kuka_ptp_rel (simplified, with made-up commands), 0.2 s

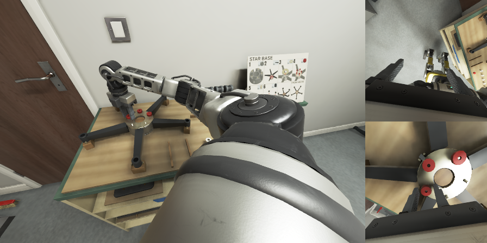R joints 64 44 -52 73 -113 102 105, 529 -335 83, 0 0 -100, -100 -9 0, 36. L joints 169 40 -124 90 -34 115 -136, 295 235 485, 0 0 -100, 0 -100 0, 110. Torso joints 371. Base. Head -60 42. Camera 82 -72 451, 37 -64 -67, -87 -50 0

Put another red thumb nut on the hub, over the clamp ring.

R: PTP_REL {A1 1.49, A2 0.30, A3 0.30, A4 0.58, A5 0.66, A6 1.82, A7 -0.23}
